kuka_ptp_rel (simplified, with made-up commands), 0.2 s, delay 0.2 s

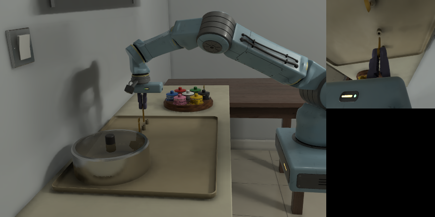R joints -24 58 -58 76 25 85 29, 671 -41 96, 1 1 -100, 100 1 1, 4. Torso joints 527. Base. Camera 369 1107 457, 18 -94 -30, -98 -18 -5

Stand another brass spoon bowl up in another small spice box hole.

PTP_REL {A1 4.50, A2 -0.21, A3 -0.54, A4 -0.79, A5 -0.66, A6 1.38, A7 -4.73}
GRIP(0.0)
